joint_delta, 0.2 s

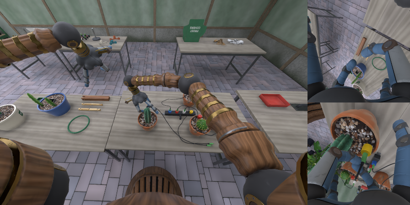R joints -5 81 -105 65 96 -103 105, 605 77 177, -29 -43 -86, 83 -56 -1, 0, tips 0 -5 158, 116 0 177, -11 0 155, -116 0 177. L joints 72 100 -78 124 72 -80 122, 698 374 519, 57 12 -82, -30 -89 -34, 25, tips 0 22 163, 144 0 159, 0 -23 163, -140 0 163. Torso joints 448. Base. Camera 115 6 887, 63 2 -77, 3 -100 0

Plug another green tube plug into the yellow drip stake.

R497501500496498499499500t500519483i500500499m512476475r500500500 L500500499500499500500501t500500500i502500498m500500500r495500495
